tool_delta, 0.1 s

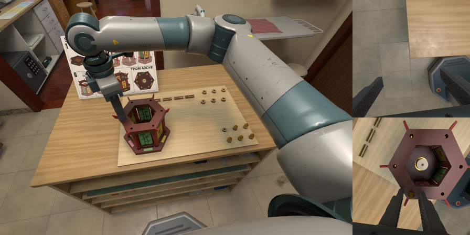R -195 406 355, 0 100 0, 53 0 -85, 34. L -514 351 158, 0 100 0, 97 0 25, 128. Base. Head -14 50. Camera 580, 0 77 64, 100 0 0

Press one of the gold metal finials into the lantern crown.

R501500499500500500500 L500500500500500500500 B500500500
